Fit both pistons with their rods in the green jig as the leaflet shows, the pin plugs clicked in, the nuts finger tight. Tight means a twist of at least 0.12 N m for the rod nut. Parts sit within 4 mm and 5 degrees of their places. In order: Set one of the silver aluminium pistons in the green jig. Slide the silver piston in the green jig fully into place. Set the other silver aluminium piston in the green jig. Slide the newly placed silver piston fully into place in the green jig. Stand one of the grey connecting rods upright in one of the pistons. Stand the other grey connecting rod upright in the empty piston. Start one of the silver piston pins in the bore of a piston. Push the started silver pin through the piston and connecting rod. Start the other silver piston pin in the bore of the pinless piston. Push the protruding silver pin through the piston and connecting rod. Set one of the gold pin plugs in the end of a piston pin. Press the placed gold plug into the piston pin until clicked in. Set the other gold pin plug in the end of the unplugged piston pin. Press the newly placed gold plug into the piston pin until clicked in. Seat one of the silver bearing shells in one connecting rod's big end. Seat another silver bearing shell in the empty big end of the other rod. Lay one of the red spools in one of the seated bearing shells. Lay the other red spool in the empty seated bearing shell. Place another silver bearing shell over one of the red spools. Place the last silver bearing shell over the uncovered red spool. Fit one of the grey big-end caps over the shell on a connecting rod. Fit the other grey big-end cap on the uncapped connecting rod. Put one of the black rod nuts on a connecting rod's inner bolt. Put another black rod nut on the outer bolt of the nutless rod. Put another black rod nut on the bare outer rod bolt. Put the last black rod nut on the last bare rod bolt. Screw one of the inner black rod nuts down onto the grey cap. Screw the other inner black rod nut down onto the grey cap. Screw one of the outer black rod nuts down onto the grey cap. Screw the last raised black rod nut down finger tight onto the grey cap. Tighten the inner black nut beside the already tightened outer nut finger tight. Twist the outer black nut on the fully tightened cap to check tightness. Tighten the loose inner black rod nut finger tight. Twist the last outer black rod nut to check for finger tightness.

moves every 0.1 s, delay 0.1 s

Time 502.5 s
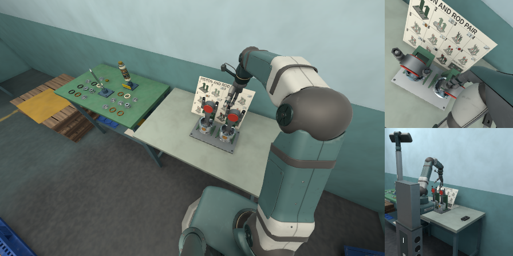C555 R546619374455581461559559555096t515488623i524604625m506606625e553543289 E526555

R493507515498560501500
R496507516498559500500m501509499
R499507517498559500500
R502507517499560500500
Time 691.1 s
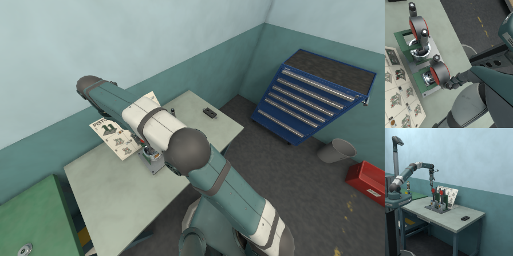C555 R419620337446581524574559467096t515488623i524606624m507606625e497561279 E526555

R497496495501478502500
R497498488501456501500
R500499484500444501500m500503499
R502500484500441501500m501499499
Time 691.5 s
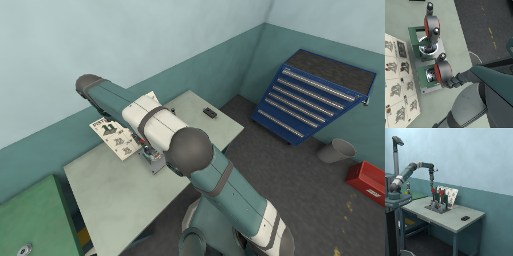C555 R418619333440580500580560499096t515488623i524606624m505615625e500558278 E526555

R505500485500441501500m501493501
R508500485500441500500m501492501
R511499488500441500500m501492501
R513500491500441500500
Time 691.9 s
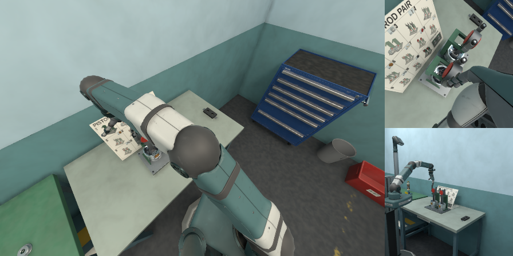C555 R421619325459580456555560558096t515488623i524606624m506608625e502555277 E526555

R515500494500442500500m500499500
R517500496500442500500
R517500500500442500500
R516500503500442500500
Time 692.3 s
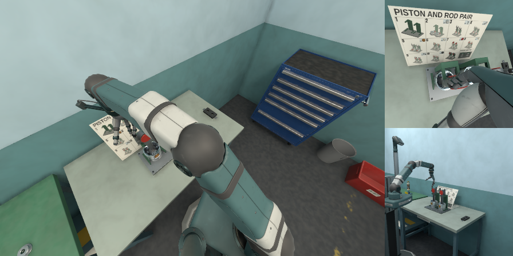C555 R430619322504580440494560580096t515488623i524606624m506606625e504554277 E526555

R515500507500442500500
R513500509500441500500
R511500512500441500500
R509500514500441500500
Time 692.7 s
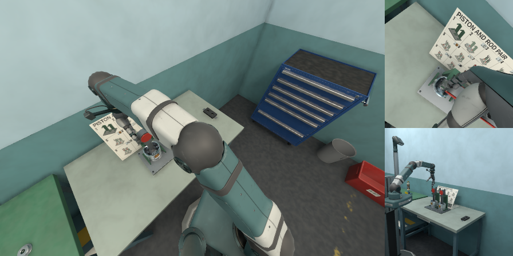C555 R437619326547580463438560550096t515488623i524606624m506606625e503557280 E526555

R506500516500441500500
R503500516500440500500
R499500516500439500500
R495500516500439500500
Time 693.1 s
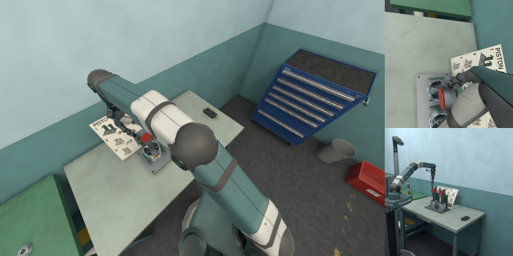C555 R439619334559580510421560487096t515488623i524606624m506606625e500561281 E526555

R492500514500439500500
R489500512500440500500
R486500510500439500500
R485500507500439500500
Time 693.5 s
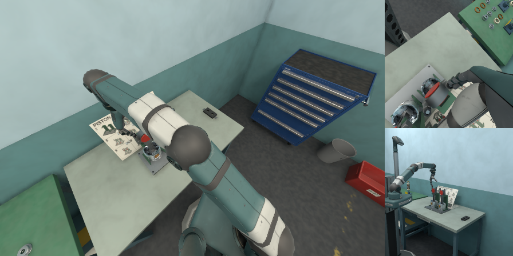C555 R434618342531580551458560432096t515488623i524606624m506606625e497564282 E526555

R484500503500439500500
R483500499500439500500
R484502495500438500500
R486505494500442500500
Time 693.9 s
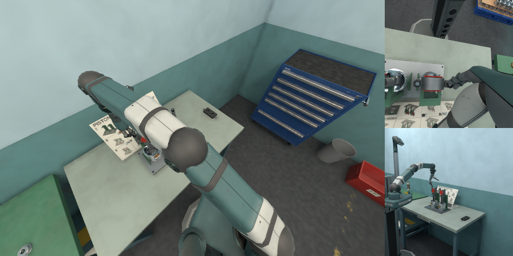C555 R426619343481580557524560424096t515488623i524606624m506606625e497563281 E526555

R491507495500463500500
R497509498500489500500
R505509503500521500500
R511508508500546500500m501504500
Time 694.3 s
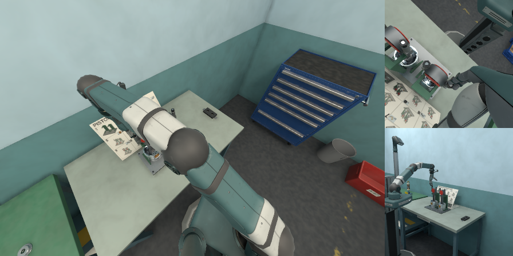C555 R422620341461580546552560439096t515488623i523604625m505603625e497563281 E526555

R514508508501559501500
R516507506501562501500m502506500
R517507502501563501500i501505499m502507500
R517508499500563500500i501506498m502508500
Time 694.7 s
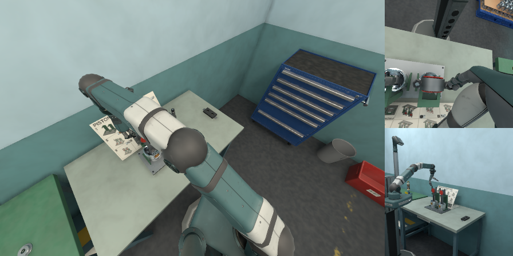C555 R430620343505580560493560420096t515488623i523602625m505602625e497564282 E526555

R515508495500563500500m502509500
R514508492500563500500i502506498
R512508489500562500500i502506498m502509499
R510508486499562500500m502509499
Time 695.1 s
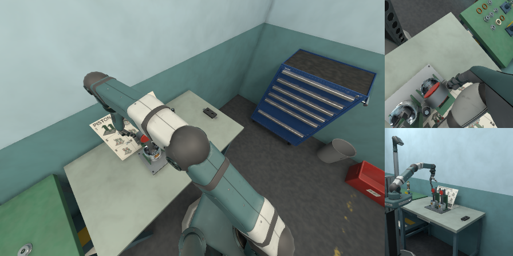C555 R437620339548580536434560454096t515488623i523605624m506604626e499562282 E526555

R506508485499562499500m502510499
R502508484498561499500i500501500
R499508484498561499500i499498501m501511499
R496507484498561498500i499497501
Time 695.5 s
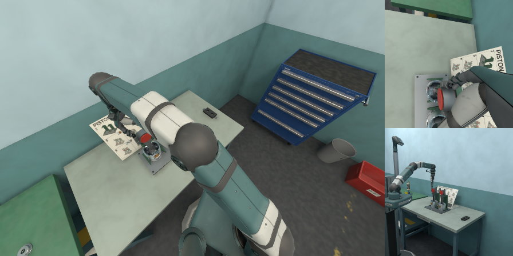C555 R438621331557581488421558519096t515488623i525609623m507603625e502557280 E526555

R493507486497560498500m501512499
R489507488497560498500m501512498
R487508491498560498500m501513498
R485508493498559498500
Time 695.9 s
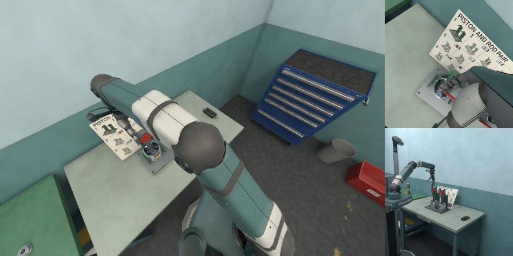C555 R433620324528581449460558571096t515488623i524603625m507604625e504554278 E526555

R484508496498559498500m500513498
R484508499498560498500m500513498
R484508503498560498500
R485508506498559498500m500513498
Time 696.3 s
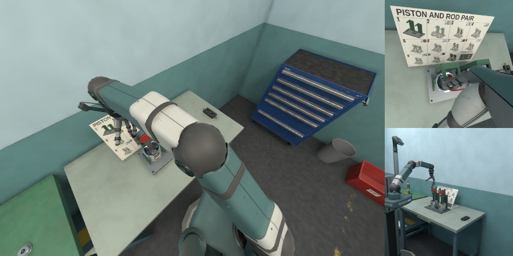C555 R425620324480580444524560577096t515488623i524603625m507605625e503554277 E526555

R486508510499559499500m499513498
R488508512499560499500m499513498
R491509514499561499500m499513498
R493509514500557500500
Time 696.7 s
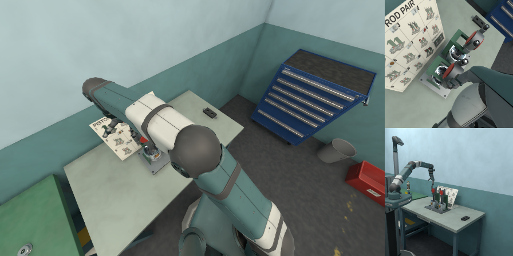C555 R419620329445580474572560534096t515488623i524603625m507607625e500557278 E526555

R495509510500538500500
Rm498512499
Rm497511499
hold
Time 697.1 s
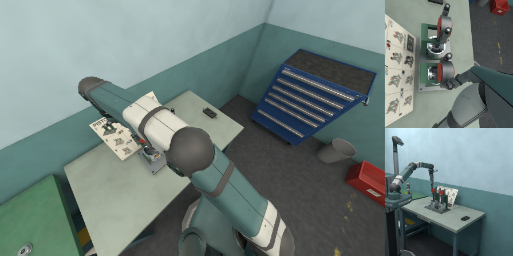C555 R418620333441581499581559500096t515488623i524603625m508608625e499559278 E526555

R497509501501505501500
R498509507501525501500m497510498
R499509512502543501500
R499509510502535502500m496510499
